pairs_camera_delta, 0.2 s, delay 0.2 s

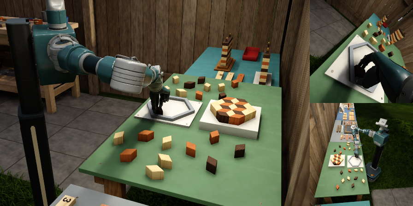R 8 22 1408, -2 91 41, 35 -38 86, 35, tips 15 21 124, 24 71 125, 6 71 125, -10 43 56, -22 42 50. Base. Camera 650, 1 -91 -41

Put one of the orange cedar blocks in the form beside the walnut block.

position x=-4 y=-17 z=-35 rotation rx=+0.0 ry=-0.5 rz=-0.3 grip=+14 thumb thumb_x=+0 thumb_y=-7 thumb_z=+0 index index_x=+0 index_y=+8 index_z=+0 middle middle_x=+0 middle_y=+8 middle_z=+0 ring ring_x=+0 ring_y=-2 ring_z=+8 little little_x=+0 little_y=-2 little_z=+6 | base forward=+0 left=+0 turn_left=+0.0
